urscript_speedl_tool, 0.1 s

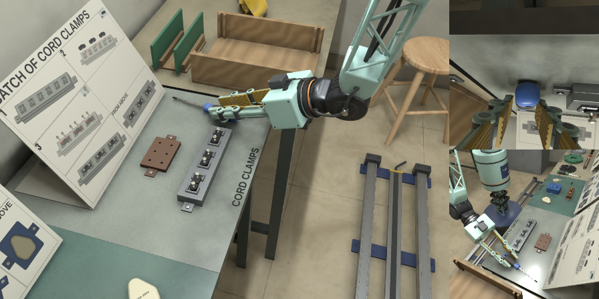R -2 693 831, -77 47 43, -49 0 -87, 39. Camera 726, 0 71 70, 100 0 0

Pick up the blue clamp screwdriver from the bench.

speedl(in_tool([0.000, 0.000, 0.000, 0.03, 0.02, 0.01]), a=5)
rq_move(192)
